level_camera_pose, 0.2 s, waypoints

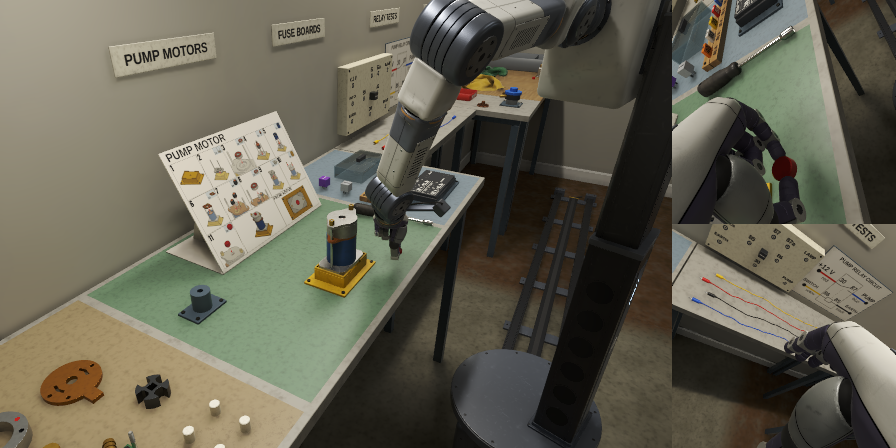R 711 111 1578, 0 100 0, -73 0 69, 96, tips 15 -12 123, 21 106 124, 4 106 125, -13 107 122, -28 104 102. L 140 562 891, 0 100 0, -21 0 -98, 8, tips 18 -30 107, 18 -62 108, 6 -45 63, -10 -42 56, -22 -41 51. Camera 608, 0 48 88, 100 0 0
R678528644500600500427500569096t500500500i500500500m500500500r500500500l500500500 L535640473500600500479500402008t500500500i500500500m500500500r500500500l500500500

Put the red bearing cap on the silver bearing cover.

L532627473500600500490500400000t500492496i502511494l500499499
